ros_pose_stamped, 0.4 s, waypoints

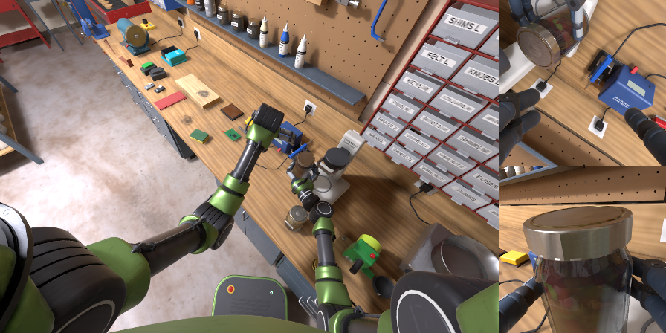R 618 -192 167, 98 -12 -14, -12 -99 0, 69, tips 0 -41 145, 12 44 146, -12 45 146. L 654 -81 299, 33 -55 -76, 42 81 -40, 81, tips 0 49 145, 12 -49 146, -12 -48 147. Camera 105 4 919, 55 4 -84, 8 -100 0
right_pose: {position: {x: 0.6182, y: -0.1919, z: 0.1675}, orientation: {x: 0.754, y: -0.046, z: 0.655, w: 0.037}}
right_gripper: {position: 0.0686}
right_thumb: {thumb_x: 0.0000, thumb_y: -0.0412, thumb_z: 0.1447}
right_index: {index_x: 0.0115, index_y: 0.0445, index_z: 0.1462}
right_middle: {middle_x: -0.0115, middle_y: 0.0446, middle_z: 0.1463}
left_pose: {position: {x: 0.6539, y: -0.0812, z: 0.2987}, orientation: {x: 0.165, y: 0.925, z: -0.257, w: 0.227}}
left_gripper: {position: 0.0808}
left_thumb: {thumb_x: 0.0000, thumb_y: 0.0495, thumb_z: 0.1455}
left_index: {index_x: 0.0115, index_y: -0.0486, index_z: 0.1464}
left_middle: {middle_x: -0.0115, middle_y: -0.0482, middle_z: 0.1468}

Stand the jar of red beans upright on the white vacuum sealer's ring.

right_pose: {position: {x: 0.6035, y: -0.2904, z: 0.1306}, orientation: {x: 0.748, y: -0.100, z: 0.651, w: 0.086}}
right_gripper: {position: 0.0541}
right_thumb: {thumb_x: 0.0000, thumb_y: -0.0075, thumb_z: 0.1352}
right_index: {index_x: 0.0115, index_y: 0.0152, index_z: 0.1414}
right_middle: {middle_x: -0.0115, middle_y: 0.0153, middle_z: 0.1415}
left_pose: {position: {x: 0.6221, y: -0.1258, z: 0.3081}, orientation: {x: 0.012, y: 0.900, z: -0.351, w: 0.258}}
left_gripper: {position: 0.0804}
left_thumb: {thumb_x: 0.0000, thumb_y: 0.0502, thumb_z: 0.1450}
left_index: {index_x: 0.0115, index_y: -0.0482, index_z: 0.1464}
left_middle: {middle_x: -0.0115, middle_y: -0.0479, middle_z: 0.1469}
